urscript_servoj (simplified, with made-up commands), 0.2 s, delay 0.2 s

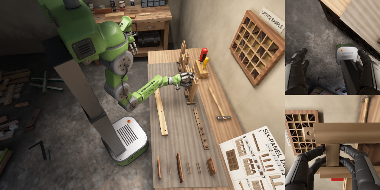R joints -11 -14 16 84 72 54 81, 584 -281 210, 82 -57 0, -1 -1 -100, 22, tips 18 -19 145, 18 19 145, -18 19 145, -18 -18 145. L joints 19 -33 90 56 60 -148 131, 426 315 230, 0 0 -100, 0 -100 0, 126, tips 18 74 147, 18 -74 147, -18 -74 147, -18 74 147. Torso joints 815. Base. Camera -100 -702 989, 31 54 -78, 81 -58 -8
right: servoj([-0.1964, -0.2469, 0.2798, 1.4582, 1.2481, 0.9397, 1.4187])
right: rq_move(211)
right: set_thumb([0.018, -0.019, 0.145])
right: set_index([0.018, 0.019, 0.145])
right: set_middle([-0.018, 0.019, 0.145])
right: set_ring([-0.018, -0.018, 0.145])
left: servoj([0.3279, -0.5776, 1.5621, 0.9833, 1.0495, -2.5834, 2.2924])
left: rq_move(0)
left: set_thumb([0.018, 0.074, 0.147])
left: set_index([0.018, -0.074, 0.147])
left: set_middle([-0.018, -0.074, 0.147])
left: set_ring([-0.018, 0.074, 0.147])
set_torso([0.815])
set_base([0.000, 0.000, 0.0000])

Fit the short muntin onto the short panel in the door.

right: servoj([-0.1993, -0.1983, 0.2209, 1.3795, 1.1622, 0.9548, 1.5352])
right: rq_move(240)
right: set_thumb([0.018, -0.012, 0.143])
right: set_index([0.018, 0.009, 0.142])
right: set_middle([-0.018, 0.009, 0.142])
right: set_ring([-0.018, -0.009, 0.142])
left: servoj([0.3283, -0.5792, 1.5626, 0.9845, 1.0498, -2.5835, 2.2922])
set_base([0.000, 0.000, -0.0001])
